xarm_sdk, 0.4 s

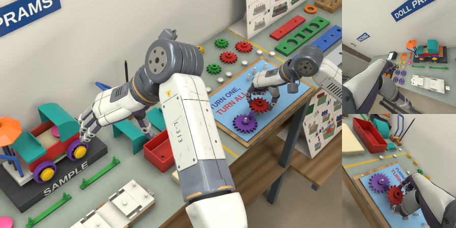R 276 -465 63, 0 0 -100, 96 -29 0, 34, tips 15 14 124, 15 80 126, 6 45 63, -10 42 56, -22 41 51. L 625 -2 420, 0 0 -100, -100 0 0, 96, tips 15 12 123, 21 -106 124, 4 -106 125, -13 -107 122, -28 -104 102. Base. Camera 484 548 1074, 5 -68 -73, -100 -9 1
right.set_servo_cartesian([275.8, -465.5, 63.3, -179.7, -0.1, 73.0])
right.set_gripper_position(298)
right.move_thumb(15.4, 14.0, 124.3)
right.move_index(14.9, 80.5, 125.6)
right.move_middle(6.4, 44.9, 62.9)
right.move_ring(-10.1, 42.2, 56.0)
right.move_little(-22.0, 41.5, 50.9)
left.set_servo_cartesian([625.0, -2.2, 419.5, 180.0, 0.0, -90.0])
left.set_gripper_position(850)
left.move_thumb(15.1, 12.0, 123.1)
left.move_index(21.1, -105.7, 124.2)
left.move_middle(4.0, -106.2, 125.3)
left.move_ring(-12.5, -106.9, 121.5)
left.move_little(-28.1, -104.4, 102.2)
base.move(0.0, 0.0, 0.0)

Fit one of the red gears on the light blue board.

right.set_servo_cartesian([275.9, -466.4, 57.8, -182.7, -0.5, 74.0])
right.set_gripper_position(168)
right.move_thumb(15.9, 25.8, 123.4)
right.move_index(15.9, 67.6, 124.4)
right.move_ring(-10.6, 41.7, 56.6)
right.move_little(-21.7, 41.5, 50.7)
left.set_servo_cartesian([624.8, -2.0, 419.7, 180.0, 0.0, -89.9])
